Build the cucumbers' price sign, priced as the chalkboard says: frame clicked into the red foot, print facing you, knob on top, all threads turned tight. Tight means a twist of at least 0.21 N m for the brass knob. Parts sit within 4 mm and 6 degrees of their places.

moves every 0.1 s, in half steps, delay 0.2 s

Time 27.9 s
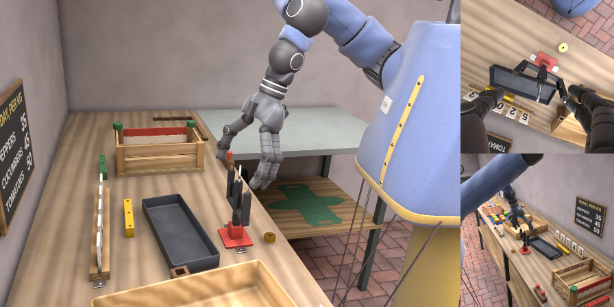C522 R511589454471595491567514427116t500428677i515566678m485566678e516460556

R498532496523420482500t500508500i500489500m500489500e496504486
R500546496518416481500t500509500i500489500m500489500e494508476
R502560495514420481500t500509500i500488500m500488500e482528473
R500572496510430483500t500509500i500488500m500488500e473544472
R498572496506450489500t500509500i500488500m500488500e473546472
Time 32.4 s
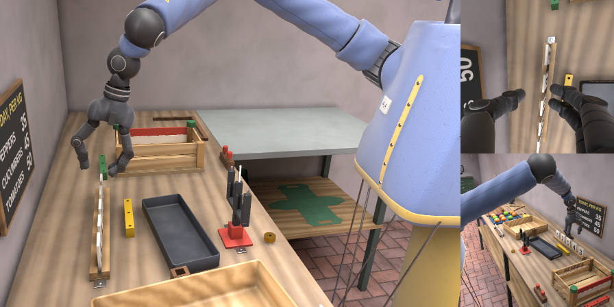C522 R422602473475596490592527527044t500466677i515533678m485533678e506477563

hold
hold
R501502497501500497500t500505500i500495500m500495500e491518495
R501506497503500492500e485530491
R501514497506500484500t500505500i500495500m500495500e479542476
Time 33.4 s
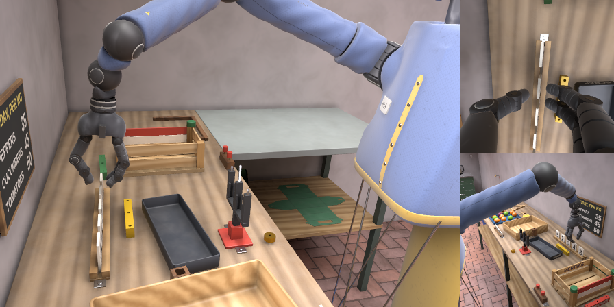C522 R422611473492600497596508528028t500474676i515525678m485525678e501487555

R501532502t500505500i500495500m500495500e481550482
R502524499502500499500t500505500i500495500m500495500e486542493
R504512498t500505500i500495500m500495500
Rt500505500i500495500m500495500
Rt500505500i500495500m500495500
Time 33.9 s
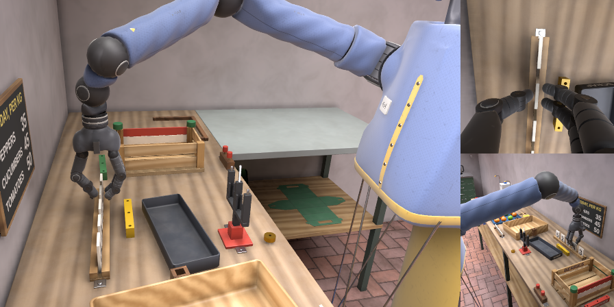C522 R422620473500600500596500528014t500482676i515518678m485518678e497497548

Rt500505500i500495500m500495500
Rt500505500i500495500m500495500
Rt500501500i500499500m500499500
R502496499t500508496i500493497m500493497
R502484499t500517491i500487494m500487494
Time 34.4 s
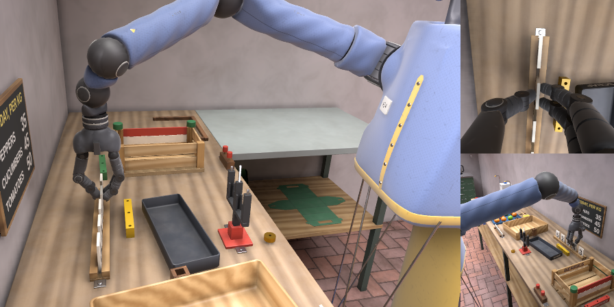C522 R423620473500600500596500528003t500487677i515513679m485513679e497498548

R502468499t500523487i500482491m500482491
R504450498t500522488
R503434497498500505500i500482492m500482492
R506416498494500516500
R508406499490500526500
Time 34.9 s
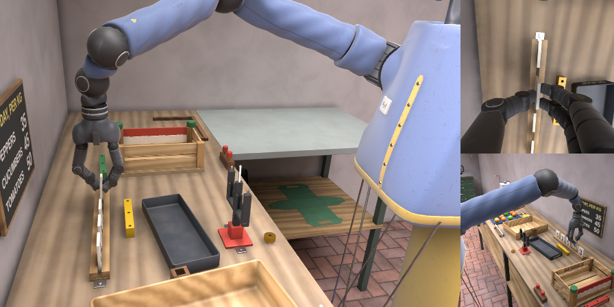C522 R423612473499600500596501528000t500489676i515511678m485511678e498494548

R521408498486500534500
R534418492486500534500e531448587
R556426483486500528500e531454572
R578436473488500523500e530462559
R593454469492500512500e522472536
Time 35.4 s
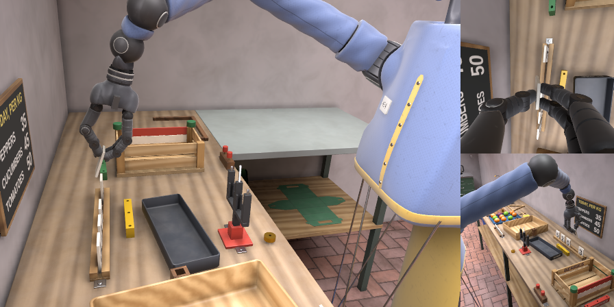C522 R427589472473596489592529527000t500489676i515511678m485511678e506479568

R601470467496500500500e515478515
R603478467498498494500e512480503
R603480467498498494500e511482500
R605478466497500493500e511482495
R605478466499500492500
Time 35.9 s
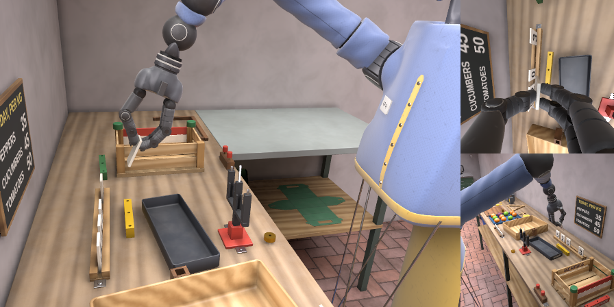C522 R453579464466593483589537525000t500489676i515511678m485511678e513469577

R604478464499498492500
R604478464501498491500e508482483
R601480465505500482500e509478466
R596480465512500473500e505482450
R588480467516498467500e503486436
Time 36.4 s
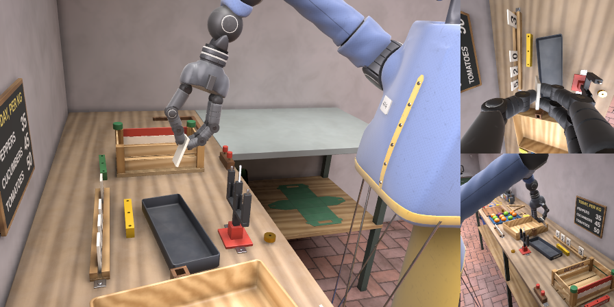C522 R482573455472594482591532525000t500489676i515511678m485511678e516462574

R582482467520500465500
R582482467521500469500
R582484467519500472500
R566492476512500482500
R541500484505500491500
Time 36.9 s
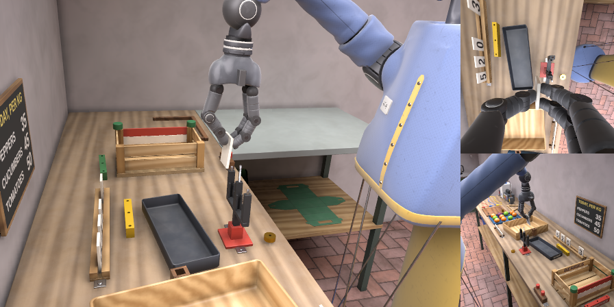C522 R506569447498600497596503528000t500489676i515511678m485511678e519457558

R519502494
R507500497501500497500
hold
hold
hold
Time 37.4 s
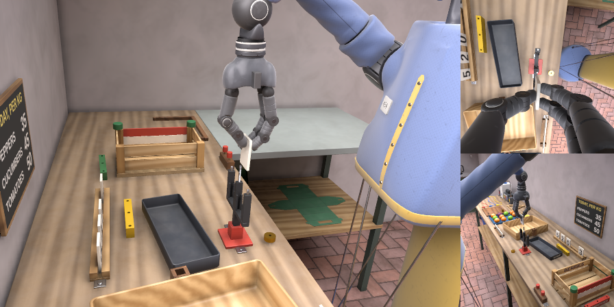C522 R513569445504600501596496528000t500489676i515511678m485511678e519457551

R503512497
R501528497501500497500
R501542497
R501548497501500497500e482528488
R503542497501500497500e484524489
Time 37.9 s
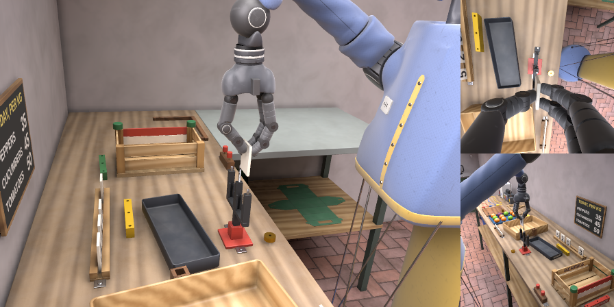C522 R513573445506600502596494528000t500489676i515511678m485511678e517459550

R503530497e487520495
R504528498
R502536499
R502544499
R503548497
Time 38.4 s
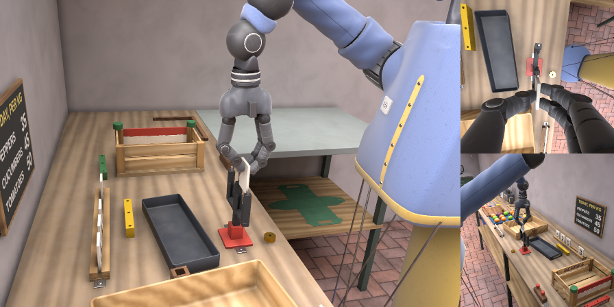C522 R513584445507600502596493528000t500489676i515511678m485511678e513465548

R503550497
R504548498
R504536498
R504524498e493514494
R503512497
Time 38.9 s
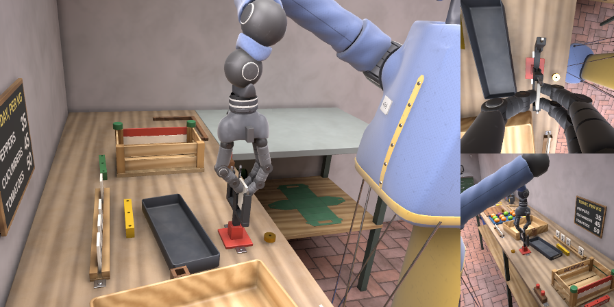C522 R513597445507600502596492528000t500489676i515511678m485511678e508473546

hold
hold
R503496497t500516492i500486494m500486494
R502492495t500506498i500495498m500495498
R502480495t500499500i500501500m500501500
R503464497t500498500i500502500m500502500
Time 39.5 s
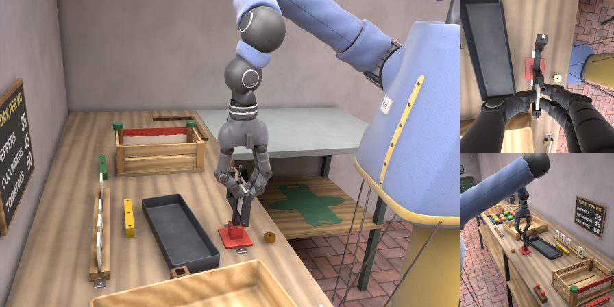C522 R513600445507600502596493528000t500489676i515511678m485511678e507475545

R503436497t500497500i500503500m500502500
R498414496t500496499i500504499m500503499
R479416492493500509500t500487500i500512500m500511500e529452522
R455432482486500519500t500481500i500518500m500518500
R439464479481500526500
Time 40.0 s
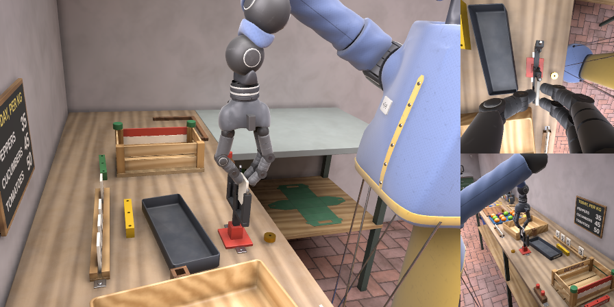C522 R513587445507600502596493528007t500485676i515515678m485515678e511468548

R431496477480500528500
R425514473479500531500t500496500
R420518471479500531500e486522519
R414520467484500524500e484526503
R406520464490500517500e479532487
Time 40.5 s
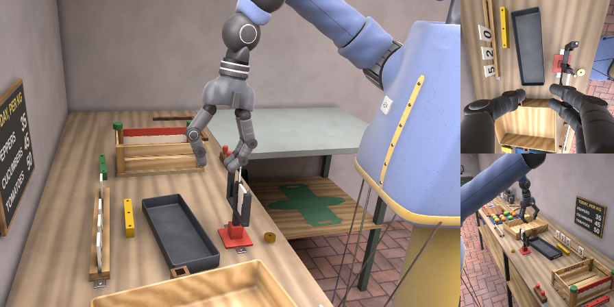C522 R495580439484598485594520527043t500467676i515532678m485532678e513464555

R401522462e478536475
R401522462498502505500e479536466
R399520463501502502500e481536456
R401520462504500500500
R404528463507500495500
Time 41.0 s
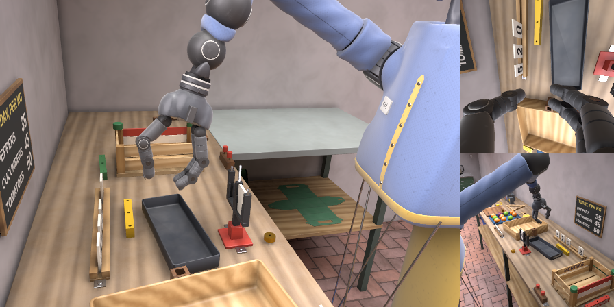C522 R469586429472593478591533524045t500466676i515533678m485533678e509472550

R407538466508500492500
R422556470507500495500
R444566476
R470558487
R490540498e490528487
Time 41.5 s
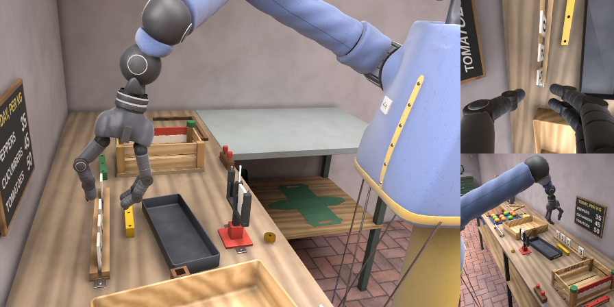C522 R443595421478596484593526526045t500466676i515533678m485533678e505483532

R502518499
hold
hold
hold
R501504497501500497500t500503500i500496500m500496500
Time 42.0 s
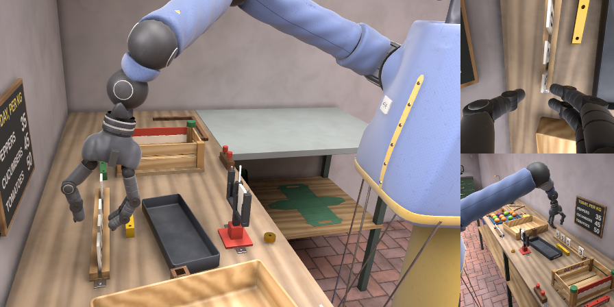C522 R439604419477596484593527526045t500466676i515533678m485533678e503489528

R501508497506500493500t500504500m500495500
R500514500510500487500i500496500m500495500
R497520499514500481500t500504500i500496500m500495500
R497528499517500478500t500504500i500496500m500495500
R498532496517500478500i500496500m500495500
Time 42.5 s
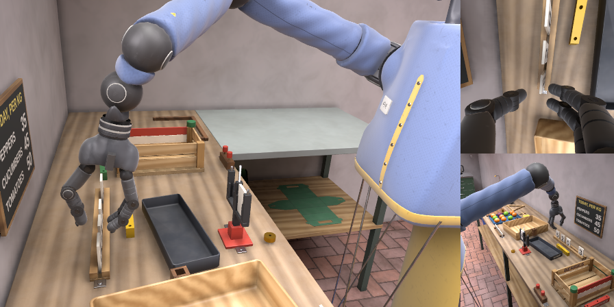C522 R438607419482598487594521527038t500469676i515529678m485529678e503491524

R501536497513500484500t500504500i500496500m500495500
R502536499509500490500i500496500m500495500
R501530502t500504500i500496500m500495500
R502524499502500499500t500504500i500496500m500495500
R503512501i500496500m500495500
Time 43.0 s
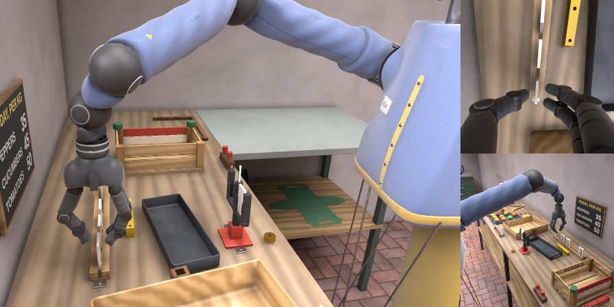C522 R438616419500600499596501528026t500474676i515524678m485522678e505501506

Rt500503500i500496500m500495500
Rt500503500i500496500m500495500
Rt500503501i500496501m500495500
Rt500503501i500496501m500495500
Rt500504500i500495500m500495500
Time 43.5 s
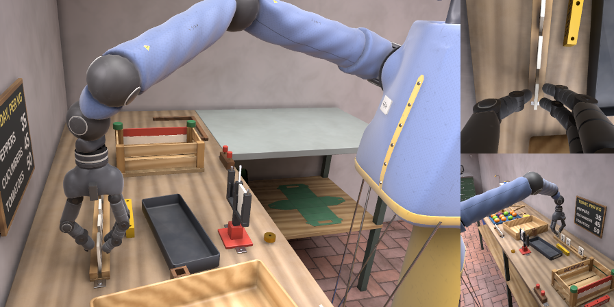C522 R438620419500600500596500529015t500479676i515518678m485515678e505504504

Rt500505500i500494500m500495500
Rt500505500i500494500
Rt500499500i500494500m500499500
R501498502t500504498i500497498m500495498
R501498502t500514494i500491495m500488495
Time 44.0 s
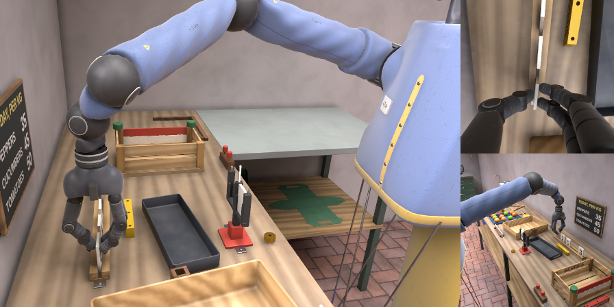C522 R438620419500600500596500529004t500484677i515511679m485509679e505503504

Rt500523489i500486492m500483491
Rt500524488i500484492m500481491
hold
R503488501m500481491
R503476501
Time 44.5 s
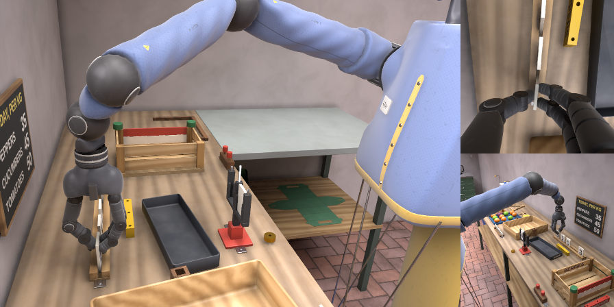C522 R438620419500600500596500529000t500486676i515509677m485508678e505504504

R502458499
R502440499499500503500
R503426503493500509500
R506412504486500519500
R513408510481500528500e496430606
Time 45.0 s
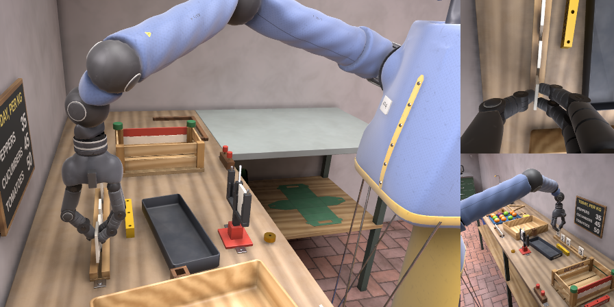C522 R438612419499600500596501529000t500486676i515509677m485508678e506498505

R523412512479500531500e499434618
R539420520478500529500e502444621
R560430533480500524500e507450619
R579442542487500514500
R590458546
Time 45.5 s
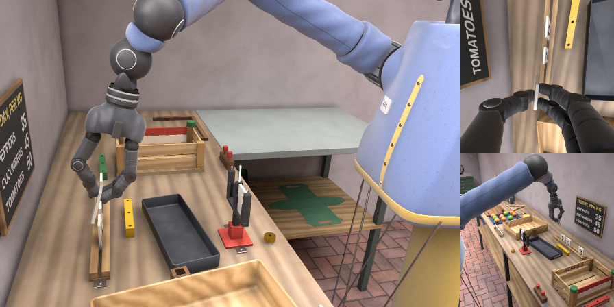C522 R442589422475595483592529526000t500486676i515509677m485508678e506479534

R593470549501500497500
R594476551504500494500e516470556
R595476553e518470553
R596478552504500494500e520474552
R594478551507500486500e519476540
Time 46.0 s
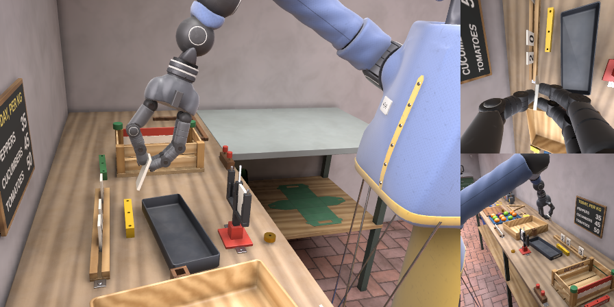C522 R465578435468592478590537524000t500486676i515509677m485508678e511468557

R589478549514500477500e518476521
R582478543520498470500
R575480537523498466500
R572480536523500466500
R576480539521500469500
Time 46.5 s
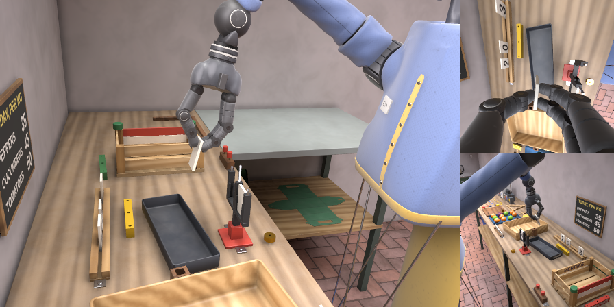C522 R490572450481597485594522526000t500486676i515509677m485508678e517460567

R567486534518500477500e509488492
R548496525512500486500e505494496
R529502512
R512500503
hold
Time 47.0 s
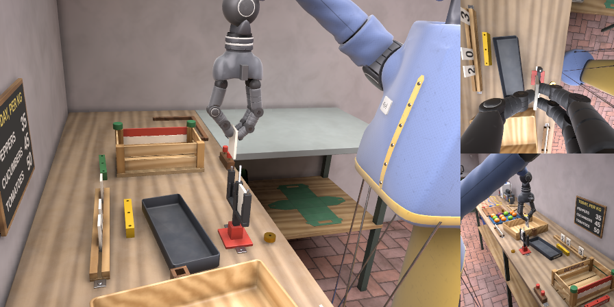C522 R508568460502600500596498528000t500486676i515509677m485508678e520456566

R501498497501500497500
hold
Ri500485493m500480490
hold
R503498497
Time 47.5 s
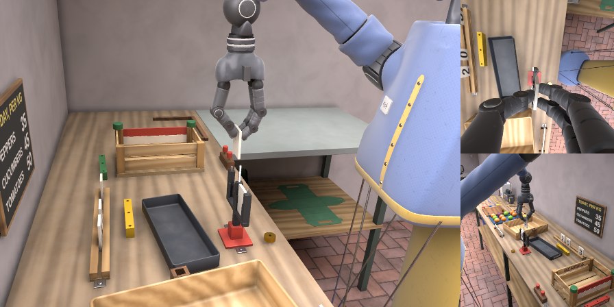C522 R509569461504600501596496528000t500486676i515509677m485508678e519456566

R502498495
hold
hold
hold
R504512498501500502500
R504528498499498503500
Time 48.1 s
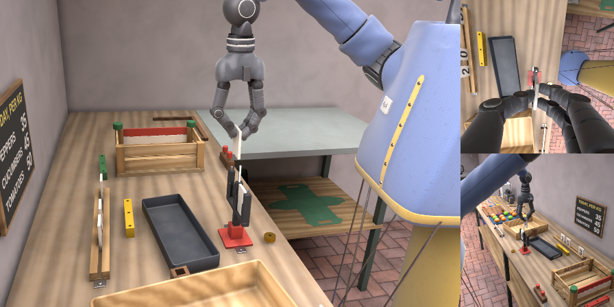C522 R509569461504600501596495528000t500486676i515509677m485508678e519456566

R504542498500494504500
R506550498500494504500e484522494
R506544498499496503500e485520496
R504532498
R504530498
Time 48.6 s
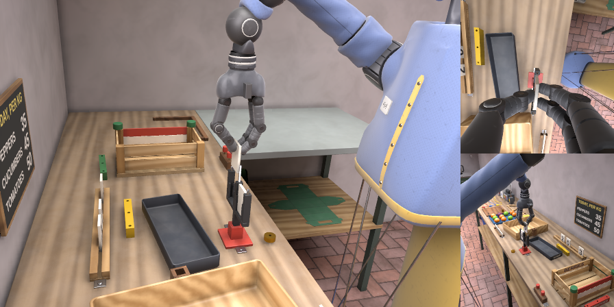C522 R509579461502600501595498531000t500486676i515509677m485508678e517460564

R504536498
R502544499
R502548499
R504550498
R504546498e483528490
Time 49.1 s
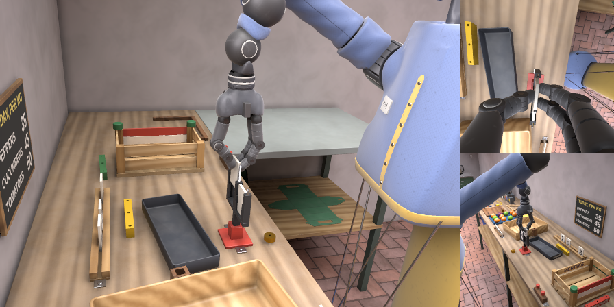C522 R509590461502600501595498532000t500486676i515509677m485508678e512466563

R502536499e488520492
R501524497
hold
R502502499
hold
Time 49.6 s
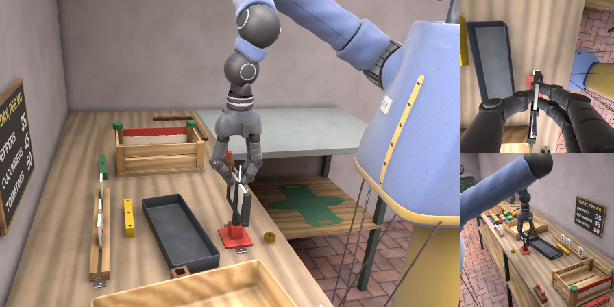C522 R509600461502600501595498532000t500486676i515509677m485508678e508472561

hold
R501498497t500517492i500489495m500485492
R501494497t500506498i500496499m500495498
R504482498t500499500i500501500m500501500
R504466498t500498500i500502500m500502500
R503442497t500497500i500503500m500503500
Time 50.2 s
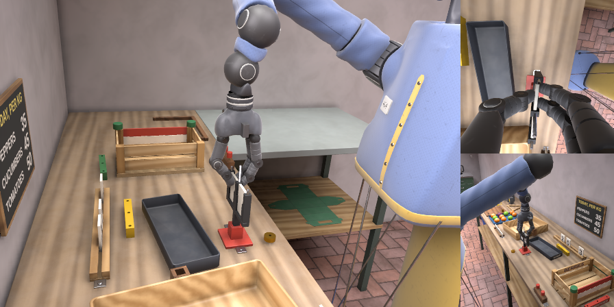C522 R509600461502600501595498532001t500486676i515510678m485509678e508473561

R498420501501502502500t500496500i500504500m500504500
R484416513497508508500t500487500i500513500m500515500e534454538
R468428527493514514500t500480500i500521500m500522500e532462560
R454458539486518519500t500475500i500526500m500528500e522486576
R445488545484520524500t500473500i500528500m500529500
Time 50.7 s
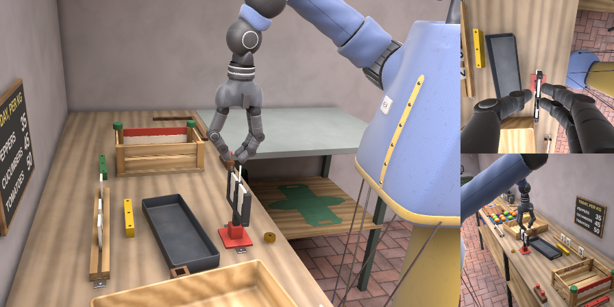C522 R507582463497600498596503528020t500476676i515519678m485518678e514463566

R440504548484520524500t500473500i500528500m500529500
R438508548484522524500t500472500i500529500m500528500
R433508551486524519500t500476500i500529500m500528500
R429508557488526514500t500472500i500527500m500527500e505528567
R423510559492530508500t500477499i500521500m500525499e503528558
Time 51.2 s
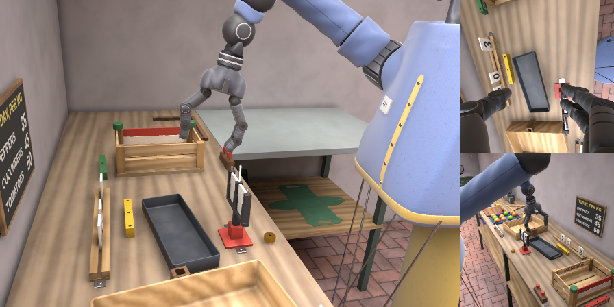C522 R489580476475596487596526507103t500435677i515561679m485561679e518464588

R421510560494532502500t500485500i500516499e499530548
R419510559494532501500t500493499e498530542
R419508559494532501500t500498500m500502500
R421510560494534501500
R421510560494534502500
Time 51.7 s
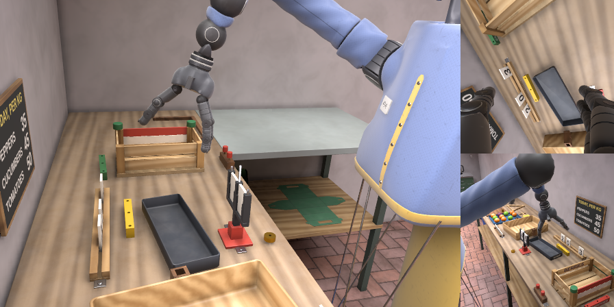C522 R467583493468594488593528477152t500408677i515590678m485590678e519471603

R421508560494534502500e498526525
R421508560492534501500e498526527
R420508558492532501500e496530526
R419510561493532503500e493532520
R419510561493534503500e493532518
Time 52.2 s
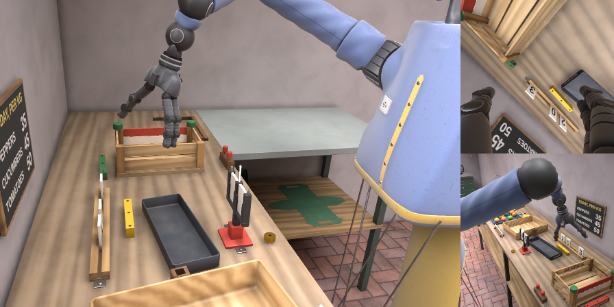C522 R444586510466594491581525446152t500407677i515590678m485591678e518479611

R420508558493532503500e491532515
R420508558493530503500e491530510
R420510558493530503500
R422520557493530499500
R427532553494528496500
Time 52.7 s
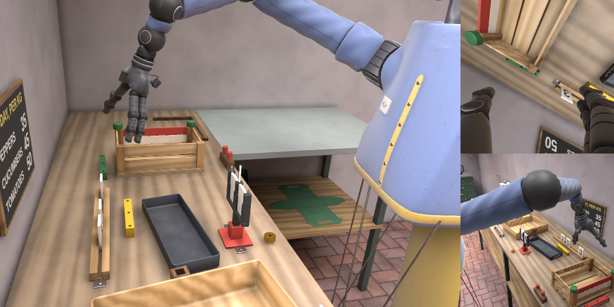C522 R421590527463593495560520423152t500407677i515590678m485591678e517486615

R438556544494526492500
R453574531495526489500e466552471
R473584518496522491500e467556475
R490580507496518495500e475556487
R500562500497514499500e484542494
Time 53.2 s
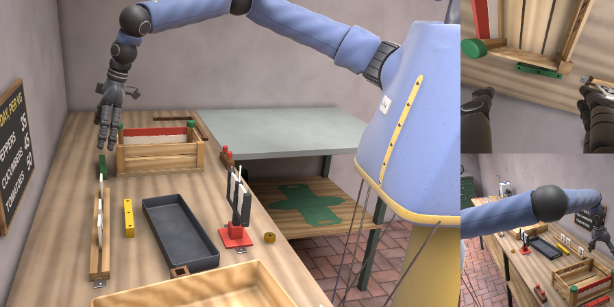C522 R403605540470595498540511409152t500407677i515590678m485591678e510497612

R504536498498508501500
R505514496
R503502497
hold
hold
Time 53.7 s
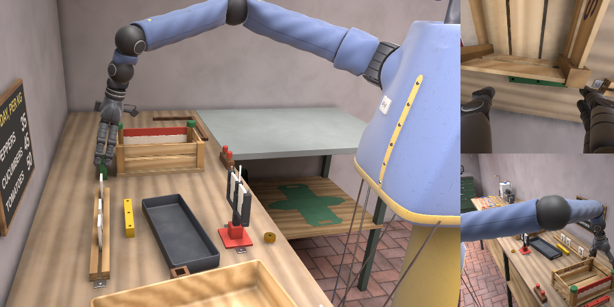C522 R402617541472596499532508406152t500407677i515590678m485591678e507506610

R502500499500500496500
R502504499501500491500
R500512500502500484500
R499520503501500478500
R498526501501500471500
R500528500503500471500
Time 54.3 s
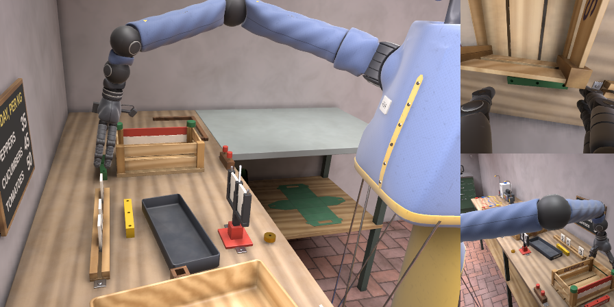C522 R402619541478598499532506406152t500407677i515590678m485591678e504507606

R501532497502500480500
R501534497502500488500
R504530500502500495500
R504522500
R502510499
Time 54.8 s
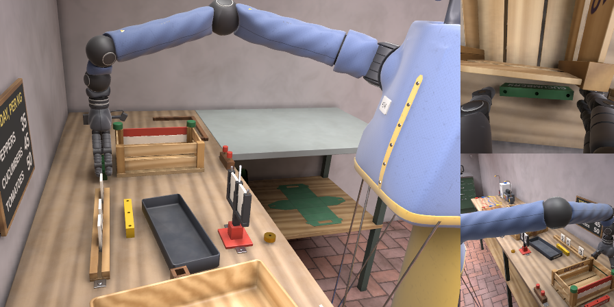C522 R402628542499600499533500406152t500407677i515590678m485591678e498514591

hold
hold
hold
Rt500506500i500494500m500495500
hold
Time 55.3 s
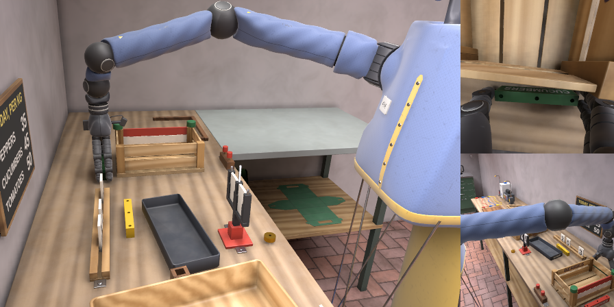C522 R402632542500600500533500406152t500407677i515590678m485591678e497516590

Ri500495500m500496500
Rt500504500i500495500m500496500
Rt500504500i500495500m500496500
Ri500495500m500496500
Rt500499500i500499500m500501500
Rt500511504i500491503m500492503
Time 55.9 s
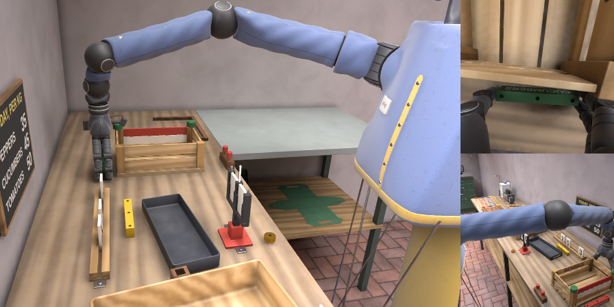C522 R402632542500600500533500406145t500415677i515582678m485583678e497516590

Rt500525505i500482504m500482504
Rt500535505i500475504m500474504
R503490497m500474504
R503476497t500532503m500468504
R504450498500500504500t500531502i500491500m500464504
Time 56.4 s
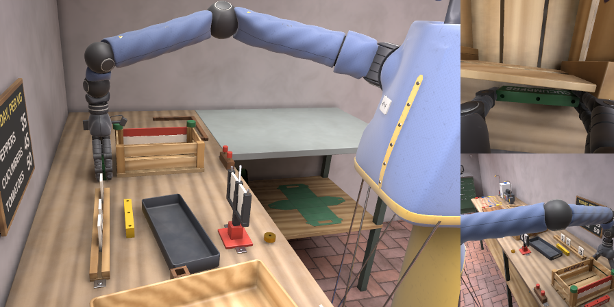C522 R402632542500600500533500406136t500419678i515573680m485584678e497516590

R504422498499500513500m500463504e521454534
R506406499498500525500e533444562
R510406498497500534500m500461506e541452580
R517410493496502537500e545460585
R526412480496502537500e547464578
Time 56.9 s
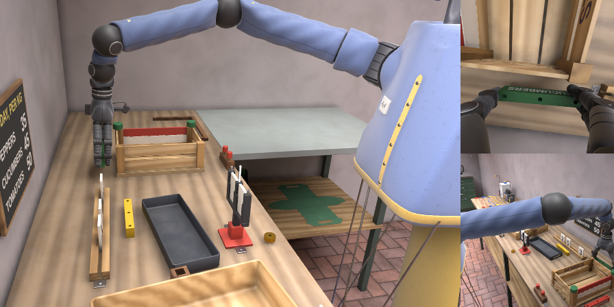C522 R402617542490599500533503406131t500423678i515567680m485586677e502506599

R543422464497500528500e541468559
R565438448496500515500e528474534
R579454436496500506500m500460505e515480515
R584472431496500500500e508486503
R587482430496500495500e502488495
